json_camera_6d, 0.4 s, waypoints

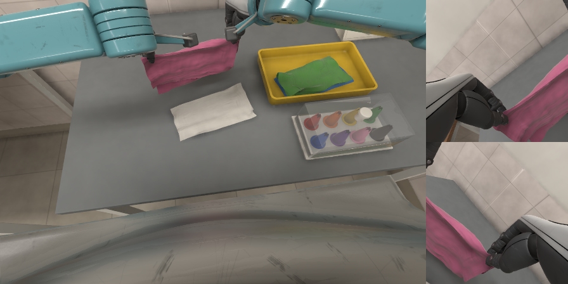R 49 -259 499, -6 23 97, -33 -92 20, 0, tips 16 39 125, 21 50 125, 4 47 125. L -146 -203 473, -7 23 97, 33 92 -20, 0, tips 15 -38 126, 20 -52 126, 4 -49 125. Base. Head -9 66. Camera 546, 0 -41 -91
{"right": {"position": [0.049, -0.259, 0.499], "rotation": [-0.941, 0.310, -0.134, -0.332, -0.923, 0.197], "gripper": 0.000, "thumb": [0.016, 0.039, 0.125], "index": [0.021, 0.050, 0.125], "middle": [0.004, 0.047, 0.125]}, "left": {"position": [-0.146, -0.203, 0.473], "rotation": [0.941, -0.307, 0.142, 0.331, 0.923, -0.196], "gripper": 0.000, "thumb": [0.015, -0.038, 0.126], "index": [0.020, -0.052, 0.126], "middle": [0.004, -0.049, 0.125]}, "base": [0.000, 0.000, 0.000], "head": [-0.150, 1.149]}

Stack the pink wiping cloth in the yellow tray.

{"right": {"position": [0.171, -0.263, 0.493], "rotation": [-0.967, 0.232, -0.101, -0.249, -0.945, 0.210], "gripper": 0.000, "thumb": [0.020, 0.071, 0.109], "index": [0.019, 0.029, 0.115], "middle": [0.005, 0.037, 0.119]}, "left": {"position": [-0.028, -0.217, 0.471], "rotation": [0.965, -0.237, 0.109, 0.255, 0.945, -0.204], "gripper": 0.000, "thumb": [0.019, -0.075, 0.108], "index": [0.019, -0.031, 0.115], "middle": [0.005, -0.037, 0.119]}, "base": [0.000, 0.000, 0.000], "head": [-0.151, 1.149]}
